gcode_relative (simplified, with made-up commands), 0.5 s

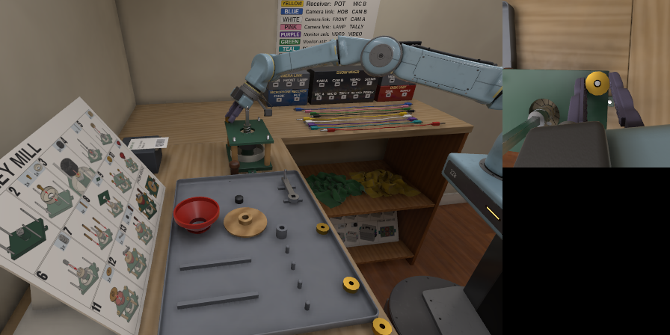R 854 -168 118, 56 27 -78, 43 -90 0, 27. Camera 710 713 451, 8 -86 -50, -100 -9 0

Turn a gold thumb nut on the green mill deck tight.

G91 G1 X4.9 Y1.9 Z-0.2 A-0.1 B-0.1 C-21.7 S16.7
